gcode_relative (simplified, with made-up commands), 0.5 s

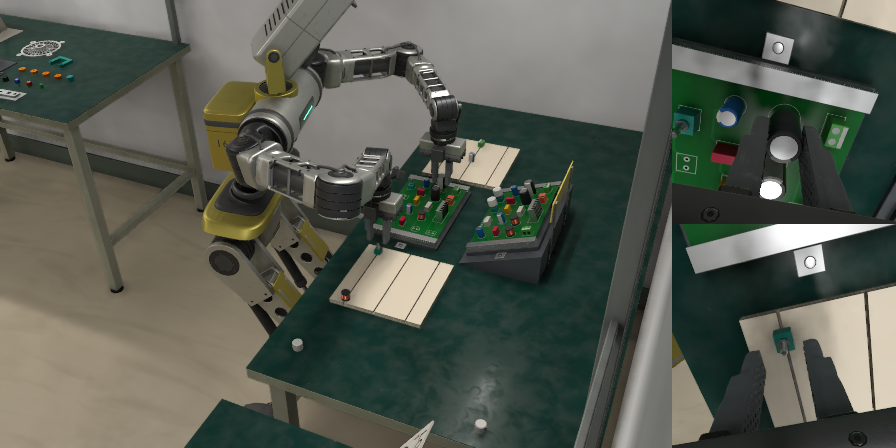R 304 -116 842, 0 0 -100, 98 -20 0, 30. L 416 164 841, 0 1 -100, 98 -20 0, 23. Base. Camera 628 -1536 1936, -23 78 -59, 97 25 -5

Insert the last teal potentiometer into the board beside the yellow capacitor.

T1 G91 G1 X-0.2 Y-0.5 Z-32.4
T2 G91 G1 X-0.4 Y-0.7 Z-8.2 A0.0 B0.0 C0.0 S0.0
